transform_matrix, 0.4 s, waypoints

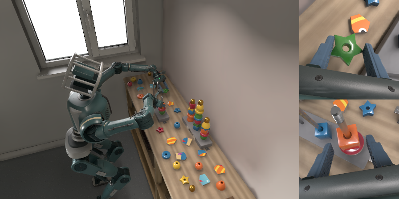R 525 4 152, 55 42 -72, 60 -80 0, 57. L 652 234 96, 31 -63 -72, -90 -44 0, 51. Base. Camera 111 -1122 1166, 22 75 -63, 95 -30 -3
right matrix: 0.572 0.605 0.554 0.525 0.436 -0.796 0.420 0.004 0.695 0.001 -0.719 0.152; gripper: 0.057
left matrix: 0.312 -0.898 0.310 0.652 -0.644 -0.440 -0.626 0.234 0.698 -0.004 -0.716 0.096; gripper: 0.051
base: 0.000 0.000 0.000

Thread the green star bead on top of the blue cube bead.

right matrix: 0.623 0.504 0.598 0.497 0.363 -0.864 0.350 -0.077 0.693 -0.001 -0.721 0.164
left matrix: 0.323 -0.894 0.311 0.651 -0.641 -0.448 -0.623 0.234 0.696 0.001 -0.718 0.096; gripper: 0.041
